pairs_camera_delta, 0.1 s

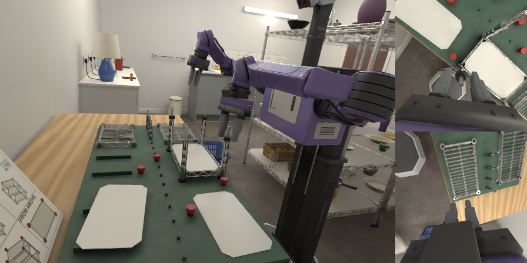R -24 -235 1148, -29 92 25, -91 -19 -35, 20. L 95 12 755, -23 96 16, -72 -28 64, 42. Base. Camera 407, 10 -94 -32

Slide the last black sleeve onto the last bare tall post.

R: position x=+0 y=+0 z=+0 | L: position x=+4 y=-22 z=-5 rotation rx=+0.0 ry=+0.0 rz=+0.1 | base forward=+0 left=+0 turn_left=+0.0
